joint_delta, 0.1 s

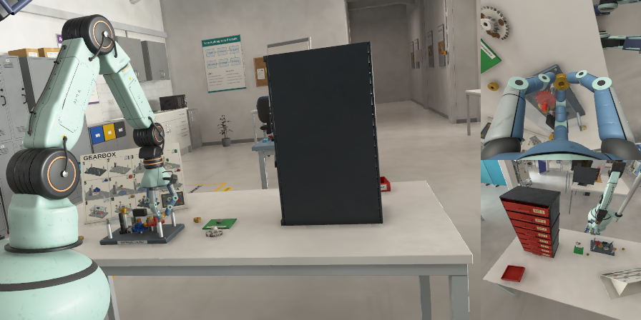R joints -13 17 125 -6 28 -129, 353 87 109, 0 -1 -100, -84 54 -1, 21, tips 0 -18 145, 16 9 145, -16 9 145. Torso joints 205. Base. Camera -524 -1008 472, 75 64 -16, 63 -77 -12

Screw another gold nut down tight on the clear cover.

R470519463493523295485t500512495i485491492m515491492 B500500500
